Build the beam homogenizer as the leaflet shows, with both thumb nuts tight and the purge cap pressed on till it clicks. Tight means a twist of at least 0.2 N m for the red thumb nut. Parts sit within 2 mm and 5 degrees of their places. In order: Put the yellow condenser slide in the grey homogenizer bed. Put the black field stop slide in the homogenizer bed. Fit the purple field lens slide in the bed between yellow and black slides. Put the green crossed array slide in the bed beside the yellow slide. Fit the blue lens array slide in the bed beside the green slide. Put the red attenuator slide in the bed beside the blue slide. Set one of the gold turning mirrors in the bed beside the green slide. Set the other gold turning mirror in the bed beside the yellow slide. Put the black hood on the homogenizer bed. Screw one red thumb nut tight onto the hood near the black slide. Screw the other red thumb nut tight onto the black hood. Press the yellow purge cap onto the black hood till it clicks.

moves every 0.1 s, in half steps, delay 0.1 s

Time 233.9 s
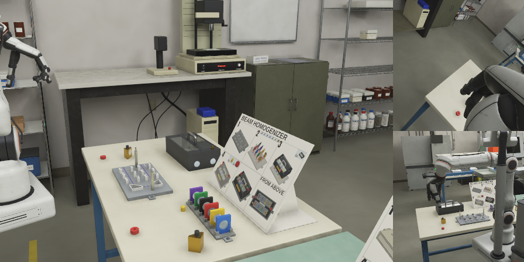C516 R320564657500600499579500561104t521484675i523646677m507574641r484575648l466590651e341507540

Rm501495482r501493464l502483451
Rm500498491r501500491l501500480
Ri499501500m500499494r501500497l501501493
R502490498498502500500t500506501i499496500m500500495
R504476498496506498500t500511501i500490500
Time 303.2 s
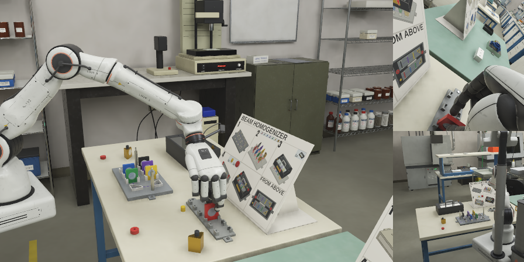C516 R510639522500600500539500408005t521547676i530584678m501562606r486557594l470556585e399530546

Ri501510500
Rt500496500i500505500
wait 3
Rr499500500
Rm500501500
hold
hold
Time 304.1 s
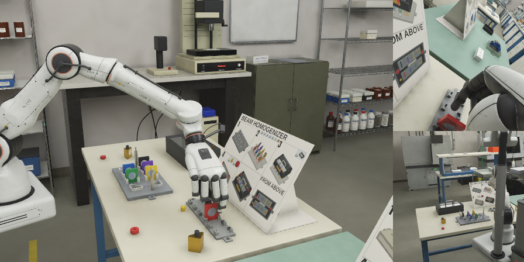C516 R510639522500600500539500408020t521538676i532596678m501562605r485557593l470556585e399530546

R498496502
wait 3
Ri502500500m499500500
Rt500497501i501503501m499500501
Rt500484503i504515503m499501517
Rt500468503i508536503m500518547
Rt501461500i507539500m502562567
Rt501463496i504534495m502581553
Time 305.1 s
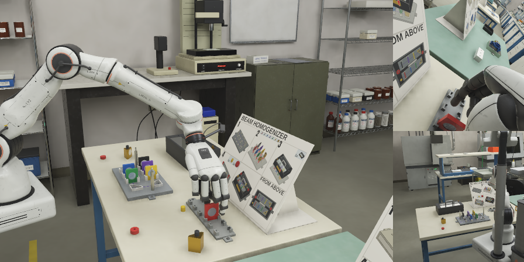C516 R510639522500600500539500408033t521529679i536606681m502561615r485557594l470556585e399530546

Rt500476495i499519495m494564524
Rt500487497i497510497m501530502
Ri496504499m502513500
Rt500499500i497501500m505507500
Ri498500500m504504500
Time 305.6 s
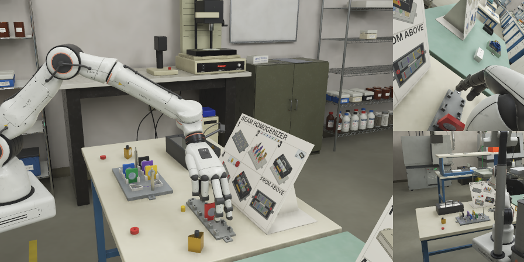C516 R510639522500600500539500408136t522484675i538649677m502645677r485557594l470556585e399530546

Ri498499500m502499500
Ri495500500m501479499
Ri491501500m499435478
Ri491500500m500423450
Ri491499500m502440433
